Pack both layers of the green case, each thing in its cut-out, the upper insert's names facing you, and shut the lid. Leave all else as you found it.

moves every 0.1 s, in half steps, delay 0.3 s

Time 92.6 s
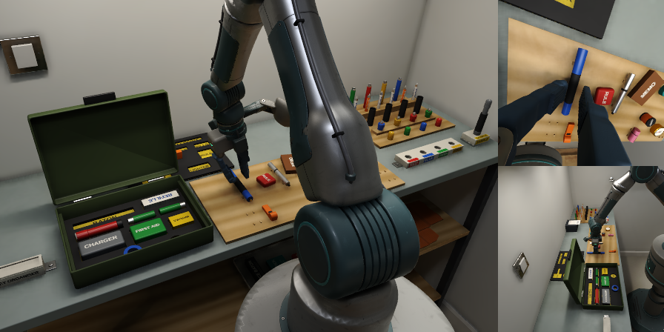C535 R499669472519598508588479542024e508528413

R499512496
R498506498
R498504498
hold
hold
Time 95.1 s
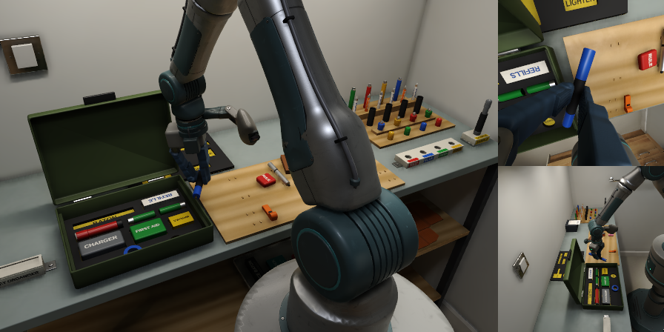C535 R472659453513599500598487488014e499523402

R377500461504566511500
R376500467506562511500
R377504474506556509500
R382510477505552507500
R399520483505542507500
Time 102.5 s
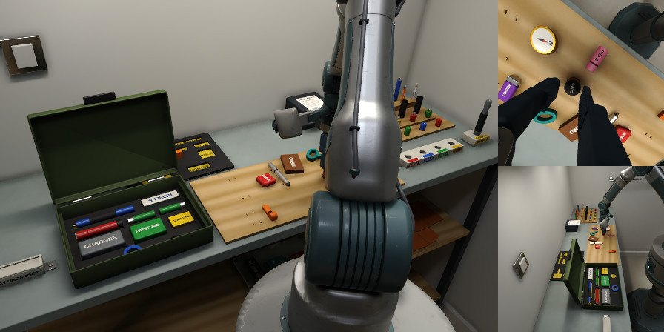C535 R555667481500600499426499433037e546530419

hold
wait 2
R500510498
R500524498
R500530498
R500526498
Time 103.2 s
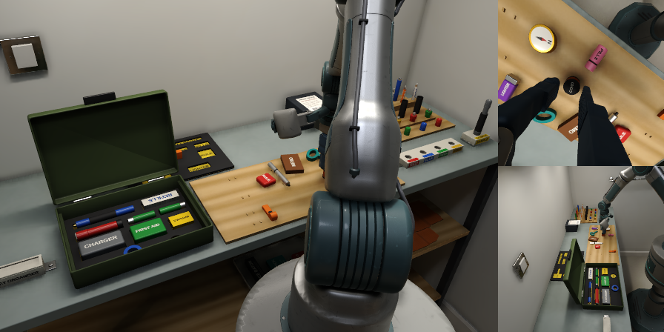C535 R554667481500600499426499433037e545530419

R500518498
R500512498
R500506500
R500504498
hold
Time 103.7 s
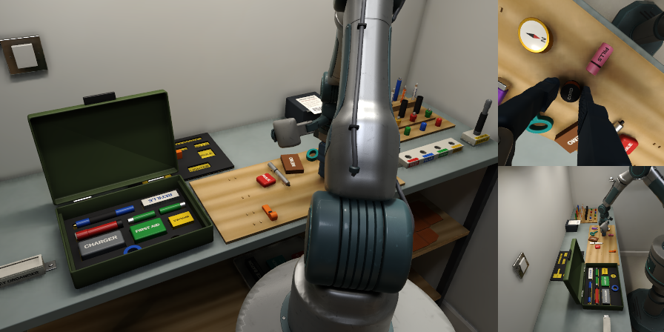C535 R554674482500600499426499433037e546534423

hold
R498496498500500500492
hold
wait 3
R500498498502500500497
hold
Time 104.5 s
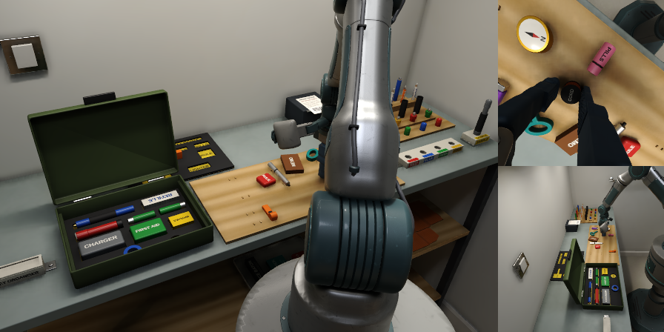C535 R555675482500600499426499433037e546535423

hold
hold
hold
R499474496
R491448492
R466424476
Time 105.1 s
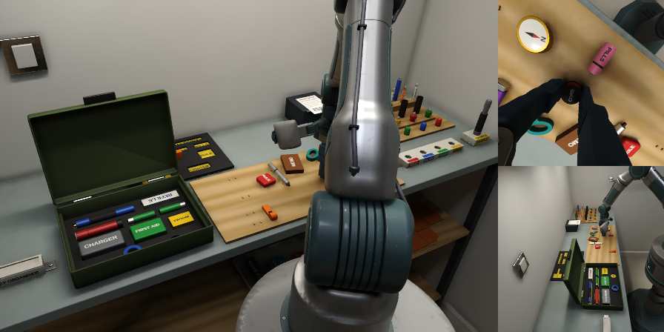C535 R555675482500600500426500433030e546535423

R435422458
R407440437
R393464428498500500500
R386486422
R384494422
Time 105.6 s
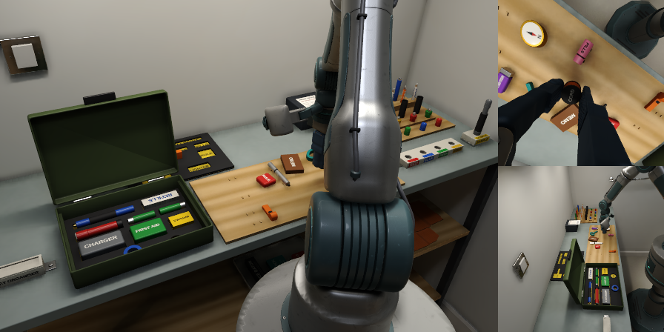C535 R546661476500600500426500433030e542526415

R382498421
R382498421
R382498421
R382498421
R382498421
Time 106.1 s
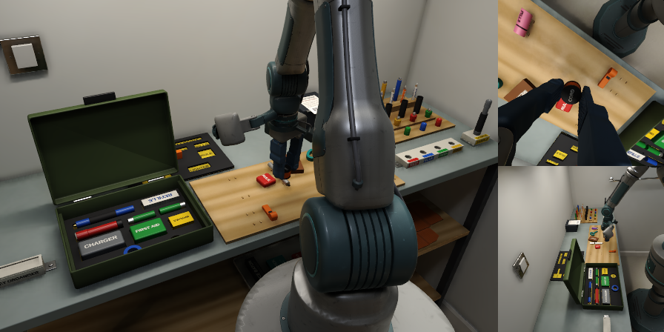C535 R518658457501600499426500433030e528517403

R382500421
R382500421497500503500
R382500421
R384502422
R385506424
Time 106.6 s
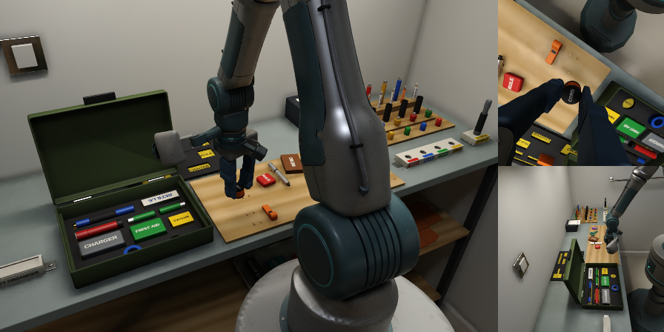C535 R489658438502600499426501433030e513513394

R400516434
R420528446
R454536468
R480536488
R498524498
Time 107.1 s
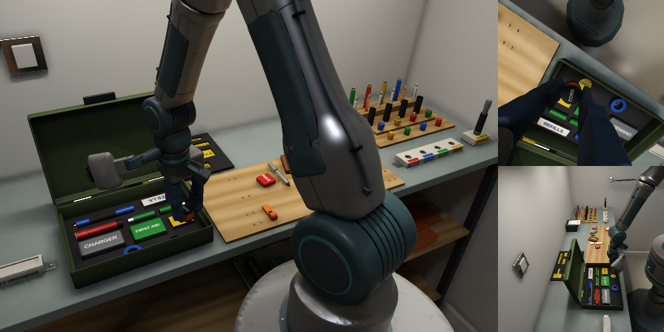C535 R463660420501600499425500433030e498514385

hold
hold
hold
hold
hold
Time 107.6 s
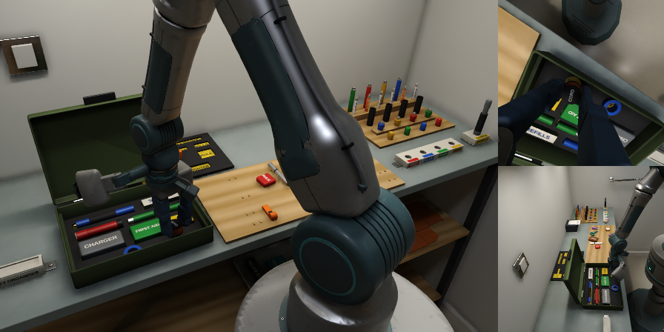C535 R458667417501600498425499433030e491518387

R502498500
R504498501
hold
R504498501
hold
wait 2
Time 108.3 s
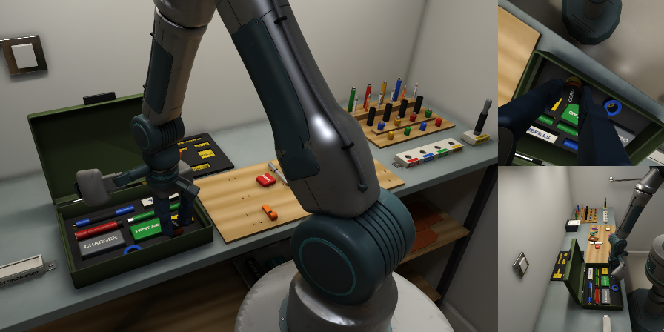C535 R459667418500600498426499433030e491518387

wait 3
R502514498500500502500
R502530498497500503500
R502536498497500503500
R502528498
R502520498
R502514498
R502508500
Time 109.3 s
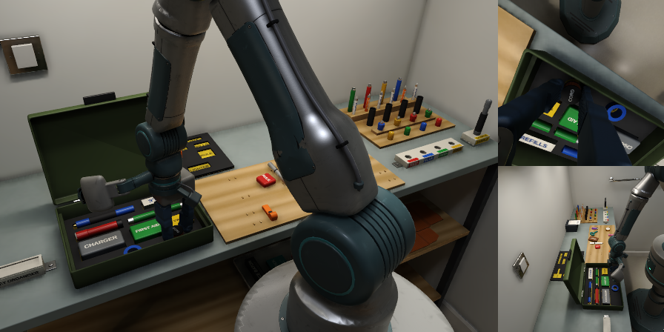C535 R458672418499600497426497433030e489521391

R502504498500500502503
hold
R502498498
hold
hold
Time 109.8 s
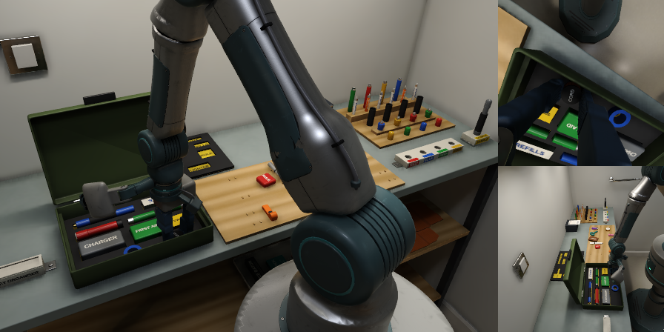C535 R459676418498600497426496433033e487524393

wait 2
R502484498
R502472498
R502462500500502500500
R503464503500502500528
R503464503
R505464505
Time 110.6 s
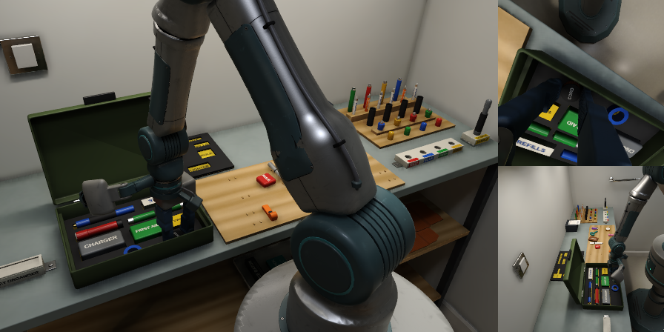C535 R459673418498600497426496433033e489522392

R509458508498502502500
R511456517497502503500
R516460528497504505500
R524470542494506507500
R531480556492510509500
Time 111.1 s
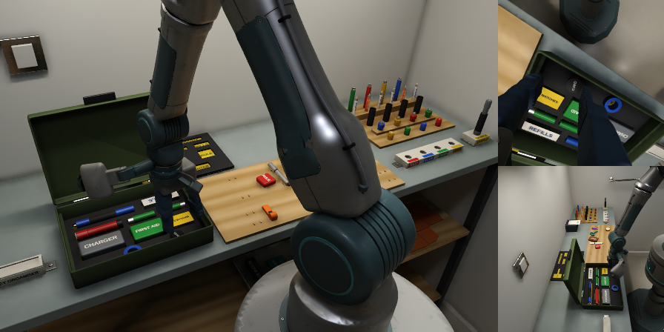C535 R459664419498600496425496434061e494517388

R536488569492510510500
R542494581491512514500
R546500592488514516500
R552502603488516518500
R551504613488518518500
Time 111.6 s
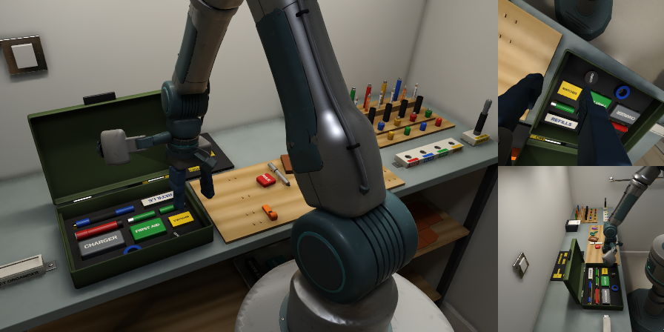C535 R465658430490599491422487439061e503515392

R550504619490518518500
R546506620490518518500
R534508620490518516500
R518510618489518512500
R494512613491516506500
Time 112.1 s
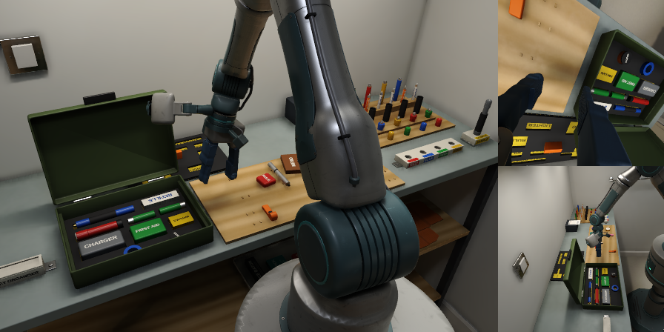C535 R476659457473595483418468453061e513524410

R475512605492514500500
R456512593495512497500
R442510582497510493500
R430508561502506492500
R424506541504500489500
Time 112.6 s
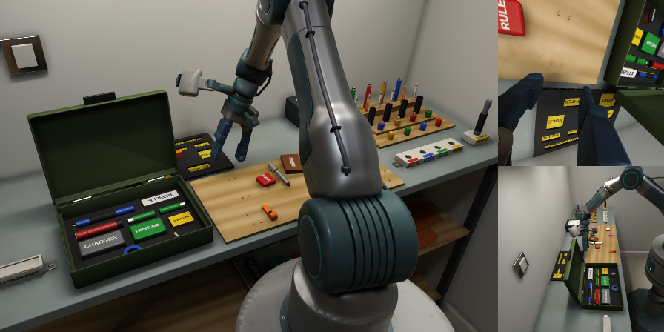C535 R479662487462590478415457469061e518543428

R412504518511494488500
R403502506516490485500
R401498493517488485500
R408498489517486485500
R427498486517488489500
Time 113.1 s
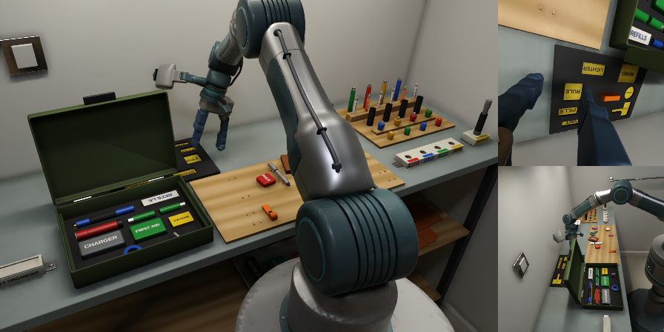C535 R462664502469593479411464471061e508558435

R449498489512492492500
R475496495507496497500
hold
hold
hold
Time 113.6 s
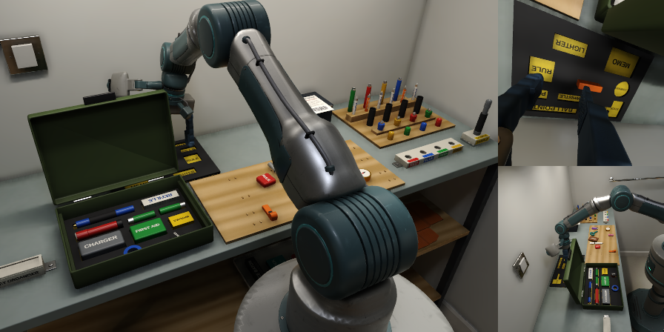C535 R442665500481598489412479458061e493559430

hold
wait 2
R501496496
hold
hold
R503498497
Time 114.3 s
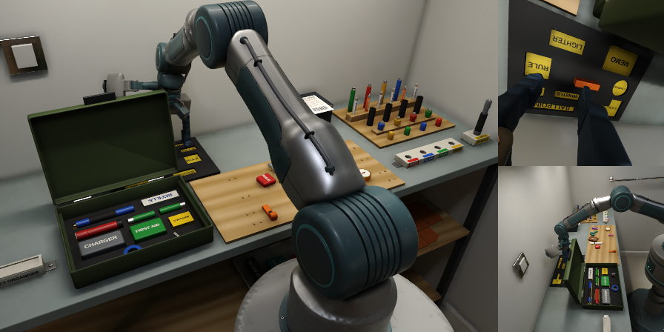C535 R441665500481598490412479457061e492559429

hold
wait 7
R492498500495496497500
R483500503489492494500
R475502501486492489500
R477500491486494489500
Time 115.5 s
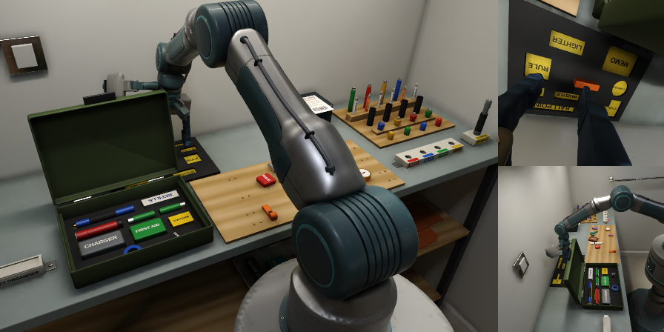C535 R441665499481598490412479457061e492559429

R475498474486496487500
R473498464488500487500
R472500459492502488500
R481500465496504491500
R492500478
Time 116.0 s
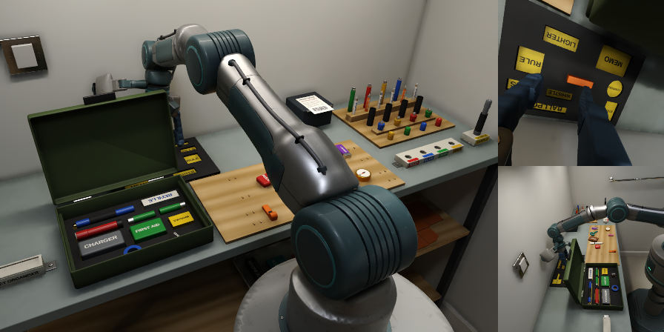C535 R436665498491597479413482455061e487574432

R500498490
hold
hold
hold
hold
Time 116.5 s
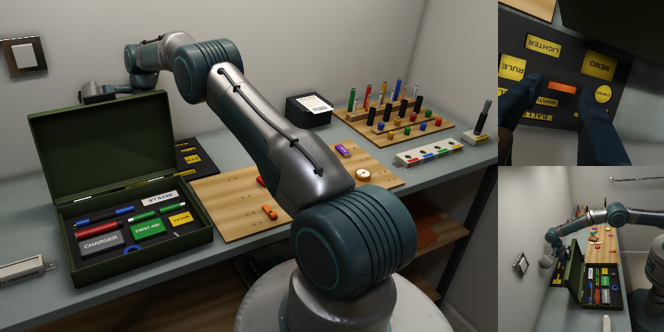C535 R431666492497597475411486457061e482577430

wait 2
R504510499
R504522499
R506528499
R504522499
R505514497
R505510497
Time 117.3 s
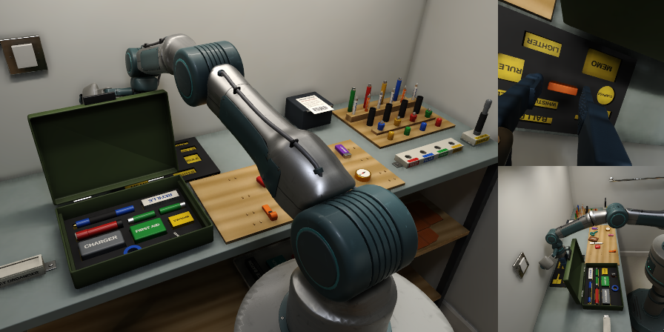C535 R431669492497597475411486457061e482578431

R505506497
hold
R502500498
R502498498500498500482
hold
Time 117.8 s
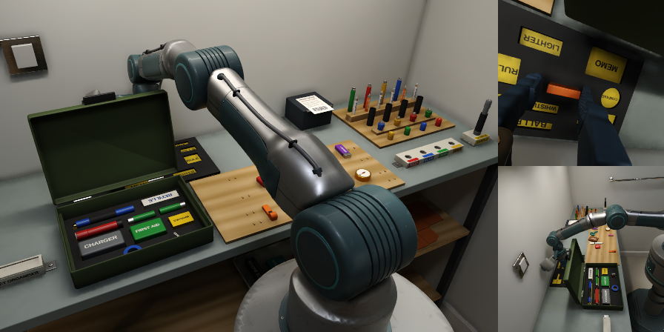C535 R432673492497597475411486457061e482580431

hold
hold
R503496497
hold
hold
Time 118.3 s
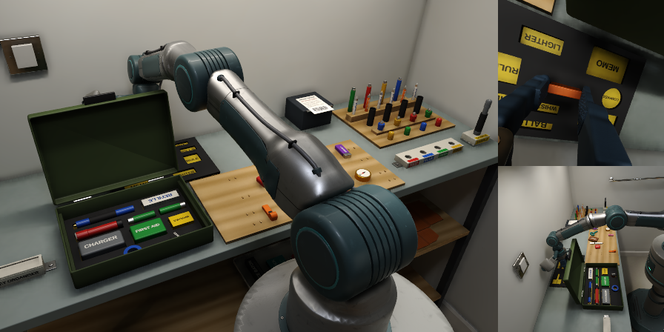C535 R432673492497597475411486456052e482581431

hold
hold
hold
R503494497
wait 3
R516490503
R531482509
R547478518
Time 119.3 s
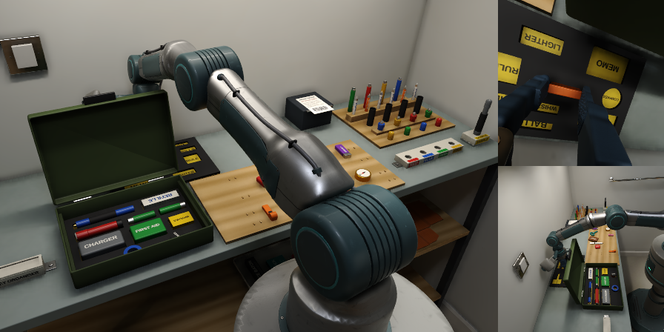C535 R432673492497597474411486456052e482581431

R559478523
R571480530
R583482532
R594486539500502498500
R601488542
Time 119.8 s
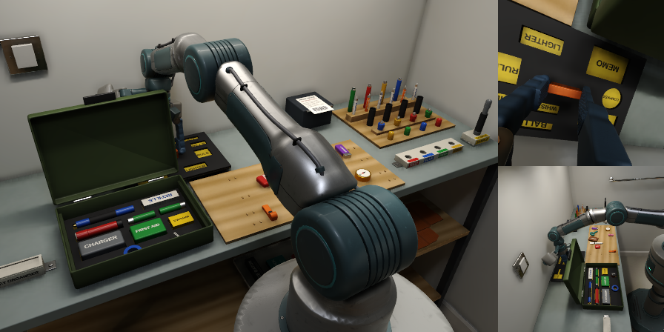C535 R441670497497597475411485456052e486577433

R601490544
R594488541500498500500
R581482532500496498500
R572474517500492498500
R562470497500492498500
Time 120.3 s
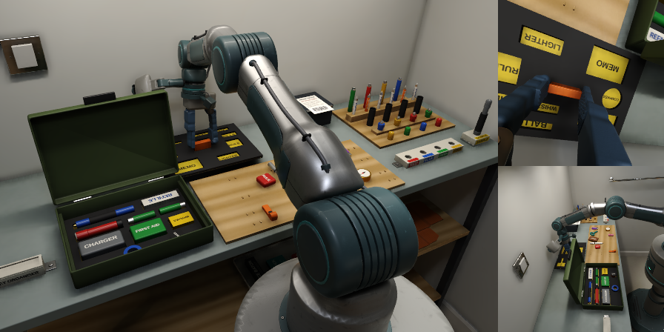C535 R465667507496597474411485457052e498576438

R558466478500492500500
R557468453500494498500
R557472434500494498500
R557476416
R557478406
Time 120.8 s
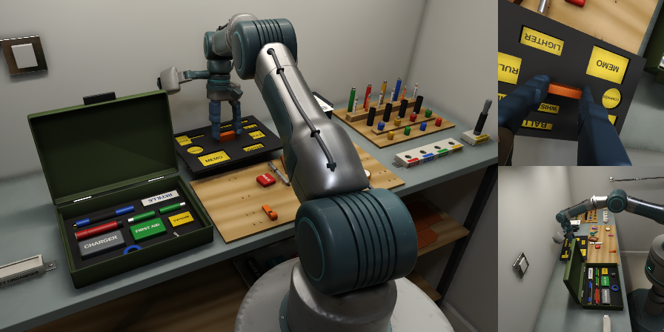C535 R481662509498597474414485452052e507569439

R553480397498498500500
R547480394
R539482394
R530482396
R513486402
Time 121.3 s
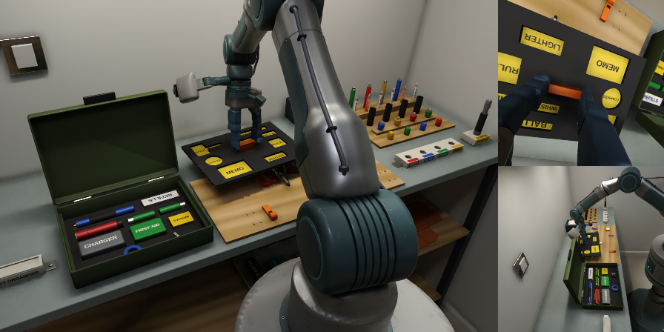C535 R495657487498597475415485449052e515543428

R494488413
R471490424500502498500
R452492430500504498500
R428494434498504500500
R413494436498506500500
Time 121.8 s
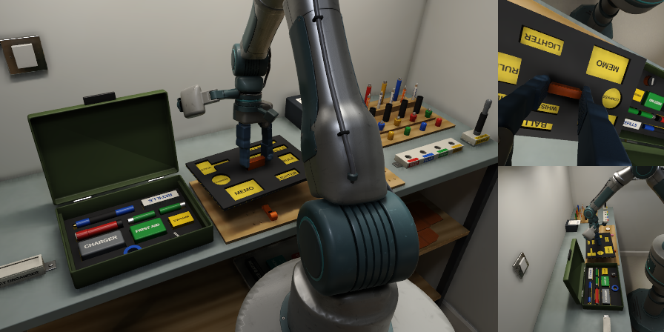C535 R500655463499597474415486449052e518527414

R402496440500506500500
R398494443500506500500
R397494447500504502500
R396494449500504502500
R394494449
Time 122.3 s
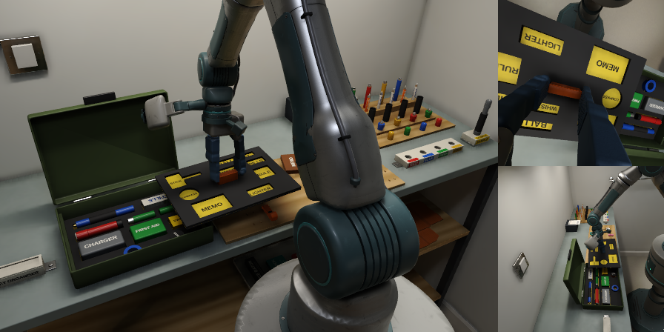C535 R480654448499597475413487453052e509522406

R395496447
R394498449
R398502452
R403504457
R412508463
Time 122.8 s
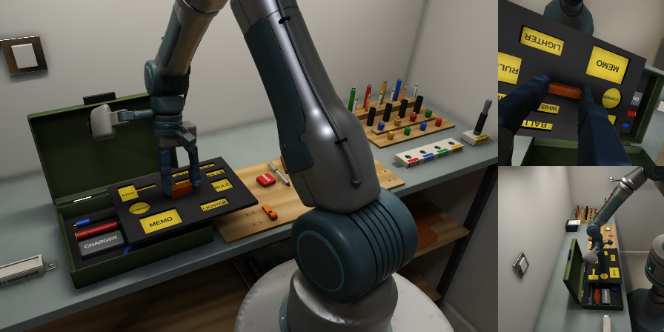C535 R454654435499597474412487455052e497522399

R432506473
R453504482
R477500491
R493498496
hold
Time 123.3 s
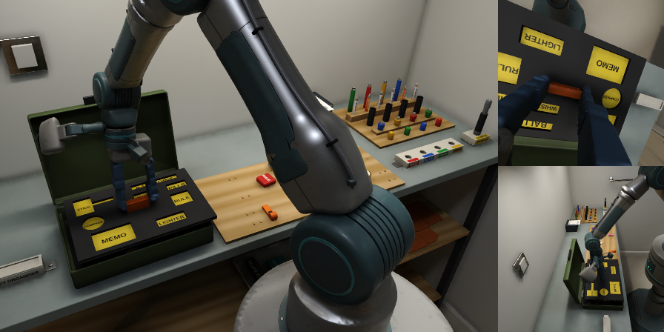C535 R433656425499597474412487455052e484527395

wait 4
R504496501
hold
R502496500
R502496500
hold
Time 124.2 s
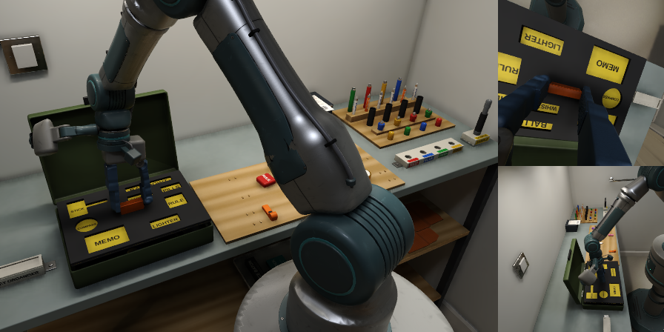C535 R431657425498597474412486455052e483528395

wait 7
R500506502
R499516504502498500500
R500522502
R502518500
R502516498
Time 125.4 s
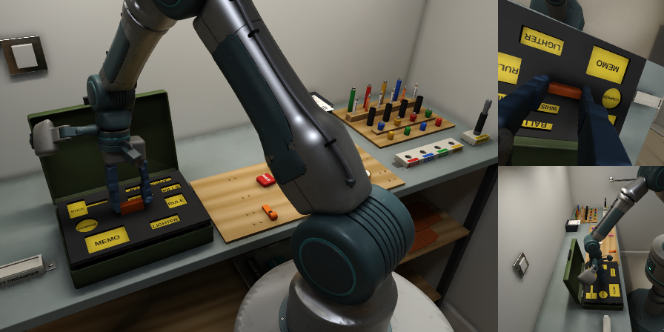C535 R430658425498597474412486455052e482528395

R502514498
R502508500
R502502500500500500510
R504498501500500500506
hold
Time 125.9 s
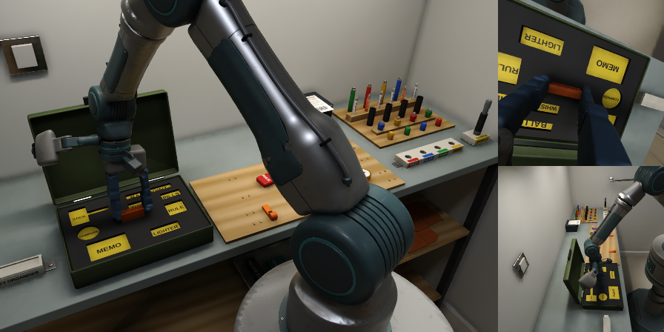C535 R430663425498597475412486454052e480531397

hold
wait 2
R504474499
R512450501500500500465
R550442507503502503500
R594456512505502503500
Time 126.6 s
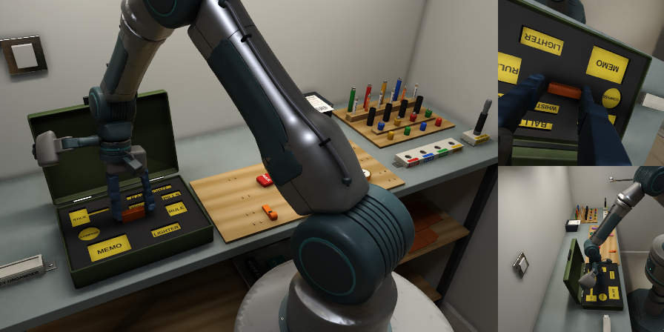C535 R430664426498597475412486454058e480532397

R625472519506502501500
R632484522508504502500
R634494523508504502500
R636498523510504502500
R638500523510504500500
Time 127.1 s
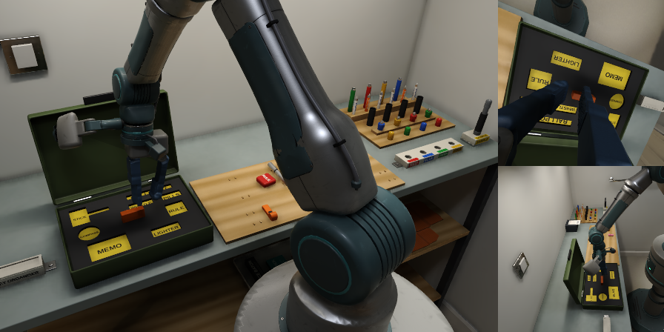C535 R445654428496597478412486455023e492521394

R639500522510504500500
R639500522510502500500
R637502521510502500500
R634512523510504500500
R626524521508504500500
